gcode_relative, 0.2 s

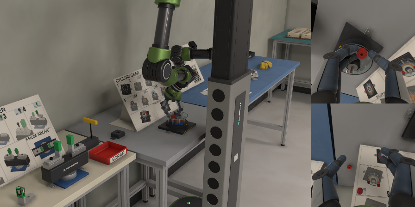R 290 -219 133, 0 0 -100, -26 97 0, 81, tips 0 -50 145, 12 49 147, -12 48 147. L 164 57 86, 1 0 -100, 88 47 1, 22, tips 0 20 145, 12 -19 146, -12 -19 147. Base. Camera -832 1705 856, 52 -78 -35, -83 -56 0

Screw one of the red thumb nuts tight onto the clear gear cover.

T1 G91 G1 X0.0 Y0.0 Z0.0 A0.0 B0.0 C0.0 S80.9
T2 G91 G1 X0.2 Y-0.2 Z-0.3 A0.0 B0.3 C0.1 S16.7
T2 M100 (thumb) 0.0 -3.6 0.0
T2 M100 (index) 0.0 3.4 0.0
T2 M100 (middle) 0.0 -1.8 -0.7
